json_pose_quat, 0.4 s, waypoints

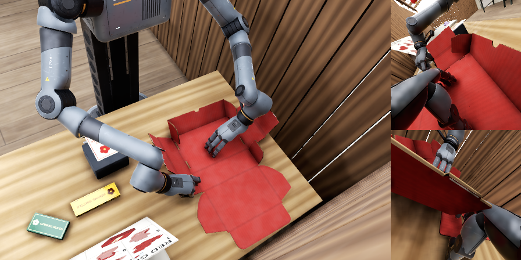R 623 -110 9, 7 15 -99, 43 89 16, 29, tips 17 15 108, 27 78 109, 6 44 75, -13 40 67. L 538 121 16, 2 -3 -100, -3 100 -3, 96, tips 17 13 121, 29 -106 123, 6 -107 124, -18 -107 121. Base. Camera 891 -428 1055, -36 40 -84, 56 81 14
{"right": {"position": [0.623, -0.110, 0.009], "rotation": [0.019, 0.225, 0.971, 0.079], "gripper": 0.029, "thumb": [0.017, 0.015, 0.108], "index": [0.027, 0.078, 0.109], "middle": [0.006, 0.044, 0.075], "ring": [-0.013, 0.040, 0.067]}, "left": {"position": [0.538, 0.121, 0.016], "rotation": [0.008, -0.017, 1.000, -0.016], "gripper": 0.096, "thumb": [0.017, 0.013, 0.121], "index": [0.029, -0.106, 0.123], "middle": [0.006, -0.107, 0.124], "ring": [-0.018, -0.107, 0.121]}, "base": [0.000, 0.000, 0.000]}

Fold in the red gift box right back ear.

{"right": {"position": [0.626, -0.111, -0.003], "rotation": [0.017, 0.224, 0.971, 0.079], "index": [0.027, 0.077, 0.108], "middle": [0.006, 0.044, 0.074]}, "left": {"position": [0.536, 0.123, -0.004], "rotation": [-0.003, -0.018, 1.000, -0.007], "gripper": 0.088, "thumb": [0.017, 0.008, 0.122], "middle": [0.006, -0.101, 0.127]}}
